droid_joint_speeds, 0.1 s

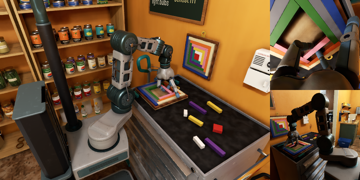R joints -34 20 1 117 3 55 8, 534 165 991, 13 0 -99, 99 5 13, 16, tips 0 -18 157, 119 0 143, 0 17 156, -115 0 145. Torso joints 577. Base. Camera -34 -585 1567, 35 77 -54, 90 -43 -2

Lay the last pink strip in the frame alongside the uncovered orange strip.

[0.00, 0.00, 0.00, 0.00, 0.00, 0.00, 0.00, 0.91, 0.000, 0.000, 0.000, 0.000, 0.000, 0.000, 0.000, 0.000, 0.000, 0.000, 0.000, 0.000, 0.000, 0.000, 0.000, 0.00]
